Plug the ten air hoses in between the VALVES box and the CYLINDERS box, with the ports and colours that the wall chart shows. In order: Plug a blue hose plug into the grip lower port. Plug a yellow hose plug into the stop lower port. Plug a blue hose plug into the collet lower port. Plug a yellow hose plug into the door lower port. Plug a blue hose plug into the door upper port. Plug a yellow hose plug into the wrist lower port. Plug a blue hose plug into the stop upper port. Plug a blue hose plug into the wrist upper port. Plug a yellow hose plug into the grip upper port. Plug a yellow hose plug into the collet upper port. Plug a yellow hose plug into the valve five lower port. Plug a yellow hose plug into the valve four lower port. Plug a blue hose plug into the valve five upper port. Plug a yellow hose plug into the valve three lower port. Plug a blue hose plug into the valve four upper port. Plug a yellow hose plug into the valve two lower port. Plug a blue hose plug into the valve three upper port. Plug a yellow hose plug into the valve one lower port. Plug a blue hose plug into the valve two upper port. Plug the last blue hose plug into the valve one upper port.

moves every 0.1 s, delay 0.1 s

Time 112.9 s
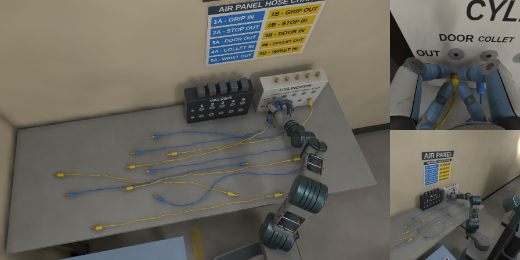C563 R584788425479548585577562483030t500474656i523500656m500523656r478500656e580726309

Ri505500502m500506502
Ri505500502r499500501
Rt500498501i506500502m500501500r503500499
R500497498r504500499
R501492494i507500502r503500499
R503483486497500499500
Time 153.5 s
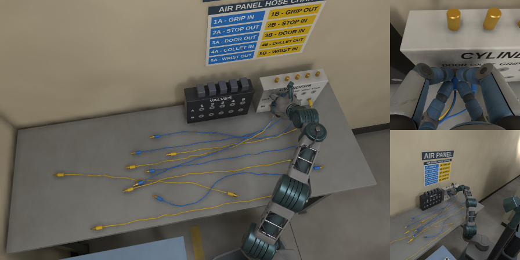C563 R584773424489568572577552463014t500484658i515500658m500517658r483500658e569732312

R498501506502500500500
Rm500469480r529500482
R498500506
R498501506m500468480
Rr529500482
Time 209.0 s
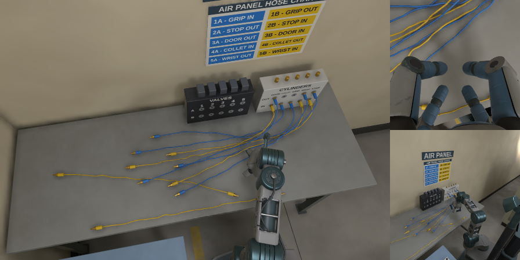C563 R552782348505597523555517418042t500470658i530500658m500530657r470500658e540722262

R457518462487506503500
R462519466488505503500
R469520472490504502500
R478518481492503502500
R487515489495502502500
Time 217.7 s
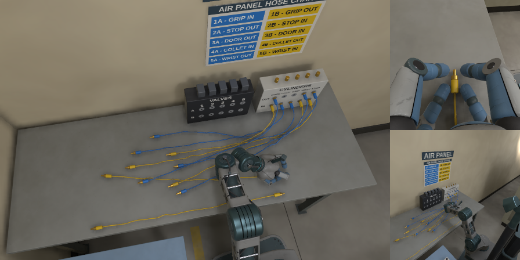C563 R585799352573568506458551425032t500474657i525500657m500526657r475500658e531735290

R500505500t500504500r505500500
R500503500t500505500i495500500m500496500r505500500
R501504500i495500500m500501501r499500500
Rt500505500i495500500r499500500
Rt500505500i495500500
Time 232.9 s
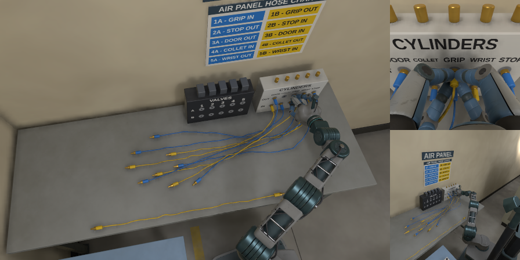C563 R607777428484541590575565484008t500486657i512500656m500513657r485500656e583744313

hold
R498501508
Rt500521487i472500480
R499501505t500513492i481500487m500479486r520500487
R499501501t500499498i499500497m500497496r504500497e499503498
R500500498t500489501i512500501m500510500r491500501
R500500495t500488501i513500501m500512501r489500501
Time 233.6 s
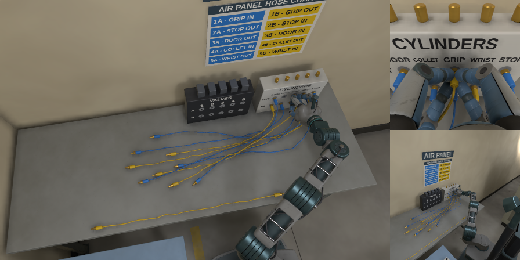C563 R607777428484541590575565484013t500483656i515500656m500516656r483500656e583744313

R501500491t500489502i514500502m500513502r489500502
R502500489t500496501i506500501m500507501r494500501
Rm500502500r499500500
R501500498t500501500i499500500
R500500500m500499500r501500500
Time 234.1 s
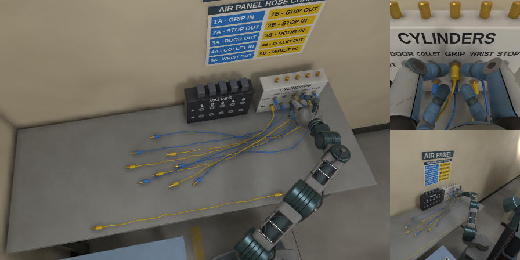C563 R607777425484541590575565484033t500474658i526500658m500526657r474500657e582743310

hold
hold
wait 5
R502497492498500500500t500498500i502500500m500502500r498500500
R503491484496500499500
R504480479492500499500
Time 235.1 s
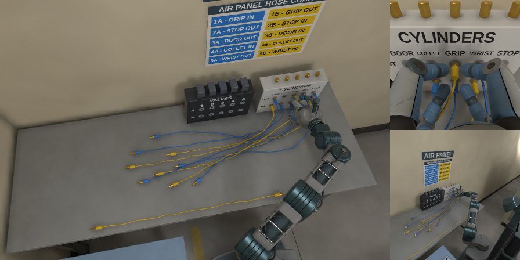C563 R608776423484543589575564483034t500473658i527500658m500526657r474500657e582741308

R504474476489501498500
R499477468490508499500
R490484459494517500500
R482492450496523500500
R481500445496527500500
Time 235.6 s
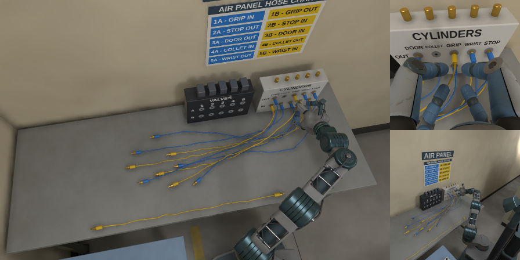C563 R607766406498554584571560463036t500472658i528500658m500528657r473500657e565730291

R480505444496530500500
R479508446496531500500t500501500i499500500m500499500r501500500
R480509448495531501500t500506498i491500497m500491497r508500497
R481510449495530501500t500501500i499500500m500499500r501500500
R480511450495530501500t500508497i489500496m500489496r511500496
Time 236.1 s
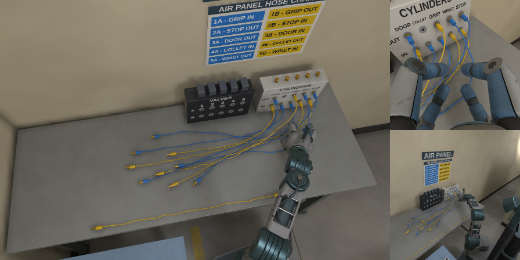C563 R597770377538559571540558429030t500475657i524500657m500524656r476500656e542724264

R480511451496531501500t500499501i502500501m500502501r498500501
R480513452496531502500
R480514451497531502500m500505502
R480516450497531502500
R480519451497530503500t500499500
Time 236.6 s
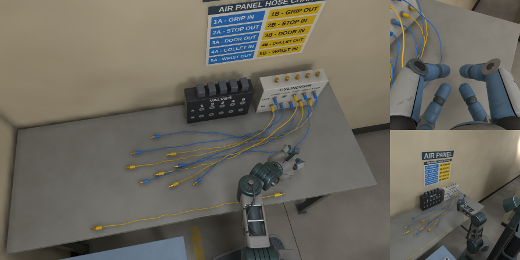C563 R588776350566564539495555417030t500475658i525500657m500524657r476500657e537724260

R482521456498527503500r499500501
R484521462498523502500
R489520473498518501500
R494517485498512501500
R497511494499507501500
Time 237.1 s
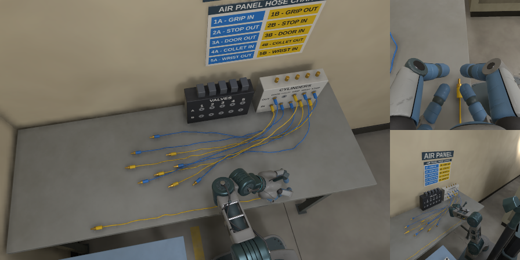C563 R580787330573568510461553425032t500474657i525500657m500525657r474500658e532727266

R499504498
hold
hold
R500509500499501500500e498506502
R500517499e496514504
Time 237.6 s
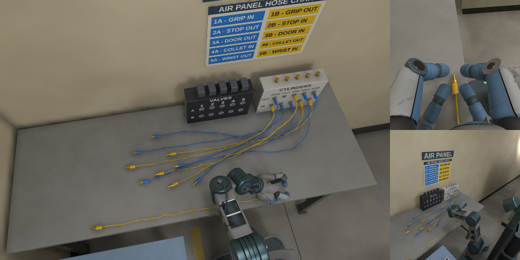C563 R579789329573568506457552426032t500474657i525500657m500525657r474500658e531728268

R500521499499501500500
R500520500
R500516501e502520499
R500511499t500505500i496500500m500496500r506500500e502517499
R501507499e502509498
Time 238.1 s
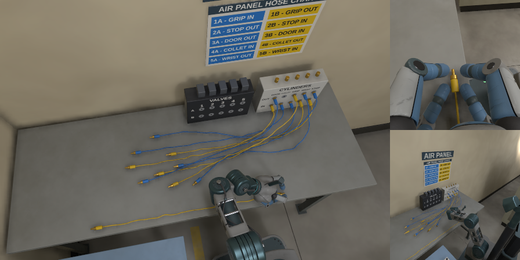C563 R579799329573569504456551426031t500474657i525500657m500525657r474500658e531737269

R500505501t500505500i496500500m500496500r506500500
R500503500t500505500i496500500m500496500r506500500
R500504500t500505500i496500500m500496500r500500499
Rt500505500i496500500m500496500r499500500
R500503501500500500500t500505500i496500500m500496500
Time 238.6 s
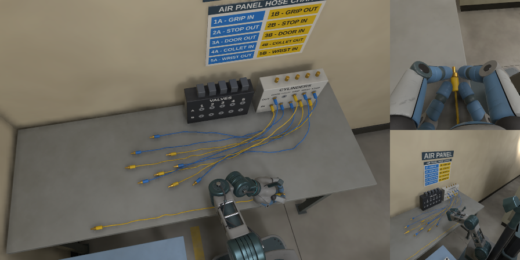C563 R579800329573568504456551426018t500483658i519500657m500520657r481500657e531738268

Rt500505500i496500500m500496500
Rt500505500i496500500m500495500
Rt500505500i496500500m500499500r499500500
Rt500496500i501500500m500497499r504500500
Rm500496499r505500500
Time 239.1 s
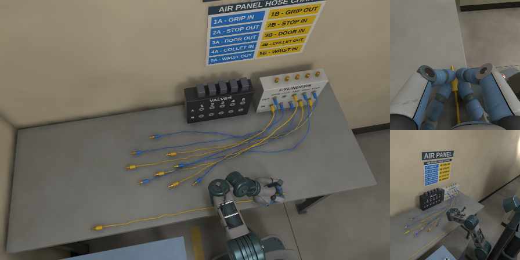C563 R579800329573568504456552426010t500490658i514500657m500519658r480500657e531738268

Rr506500500
R501503500m500495499
Rm500494499r506500499
Rm500494498r507500498
Rm500493498
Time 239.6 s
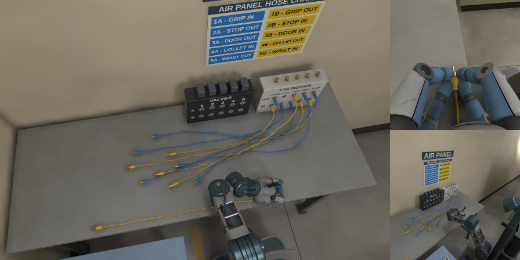C563 R579800329573568505457552426016t500484658i516500657m500519659r482500659e531738268

Rm500493497r508500497
Rm500492497
Rr509500497
Rm500491496r509500496
hold
R501503500m500490496r510500496
Rm500490495r510500495
Rm500489495r511500495
hold
Rm500488495r512500495
Rr512500494
R501501500m500487494
R501498500r513500494
R501494501
R501490501m500486493r514500493
R501487503500498500500
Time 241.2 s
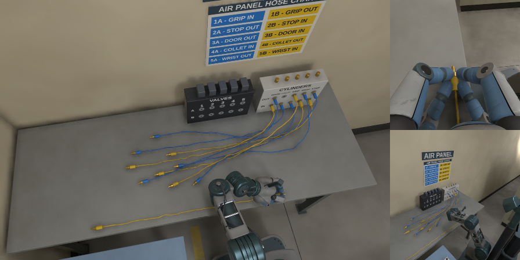C563 R579799329573568504456551426015t500484658i516500657m500518659r482500659e531737268

R502484506500495500500m500485493r515500493
R505480517500489500500
R508476531500483500500m500484492r516500492
R511475544500478500500
R513475553501473500500e514496497
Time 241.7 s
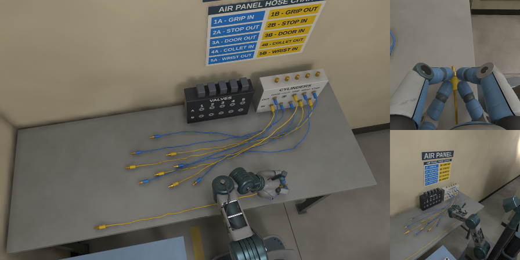C563 R582788339570569518471551419015t500484658i516500657m500518658r482500659e534733267

R514477558501469500500m500483492r517500491
R514479560501467500500m500483491
R514482561501467500500m500482491
R514484561501466501500r518500491
R513485562501466501500r518500490
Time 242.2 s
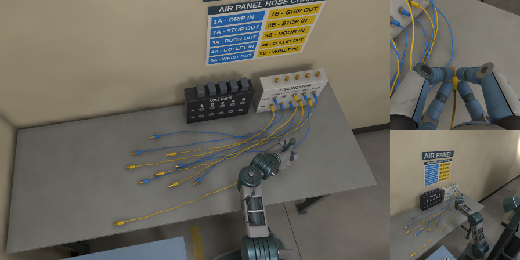C563 R589778371550569552518550415015t500484658i516500657m500518658r482500658e543732270

R514486563502466501500m500481490e531513533
R513489563502467501500r519500490
R514492562502469501500r519500490
R511496560501471501500m500480490
R510500553501475501500m500480489
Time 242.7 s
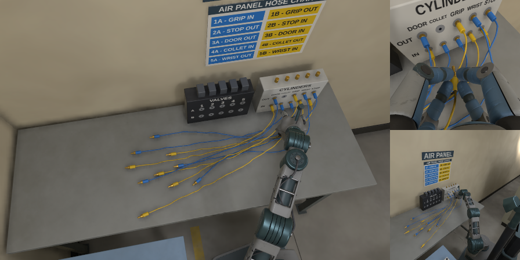C563 R594771405514569571561551439015t500484658i516500657m500518658r482500658e561741297

R508504541501481501500r520500489
R504507529501487501500m500479489
R501506518501491501500
hold
Rm500478488r521500489
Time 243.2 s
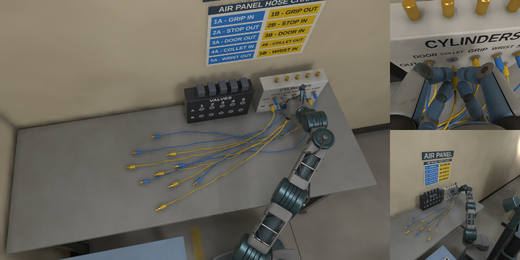C563 R596773422495569572574551456015t500484658i516500657m500518658r482500658e574745314

hold
R500501500r521500488
Rm500477488
Rr522500488
Rm500477487
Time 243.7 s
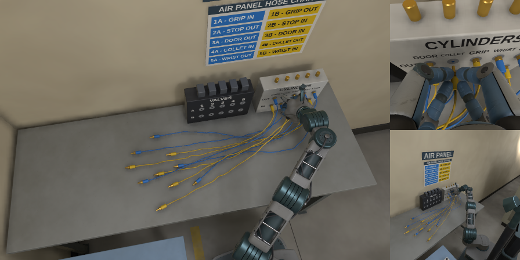C563 R596773422494569572574551457015t500484658i516500657m500518658r483500658e574745314

R500500502
R500501504501499500500m500476487
R500501506r523500487
R500500506m500476486
R499500506
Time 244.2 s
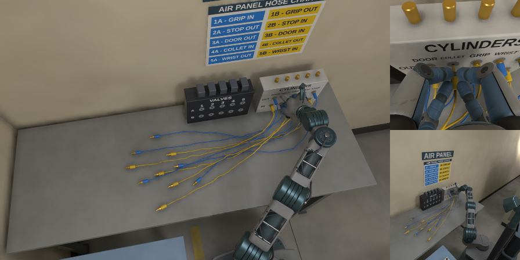C563 R596774424494568573575552458014t500484658i516500657m500517658r483500658e574746315

R499500506m500475486
R499499505
Rr524500487
Rm500475485r524500486
hold
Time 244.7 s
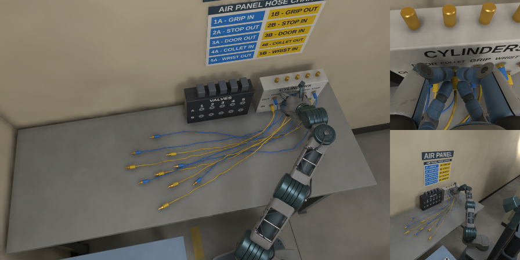C563 R596773425494568573575552458014t500484658i516500657m500517658r483500658e575746317

Rm500474485
Rr525500486
hold
Rm500474484
R499500502r525500485
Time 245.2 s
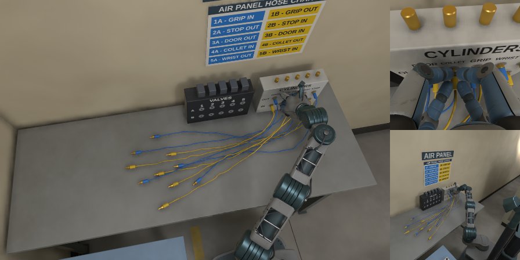C563 R596773425494568573575552458014t500484658i516500657m500517658r483500658e575746317

R499500504m500473484
R499500506r526500485
R499500506
R498500505501499501500
R498501506
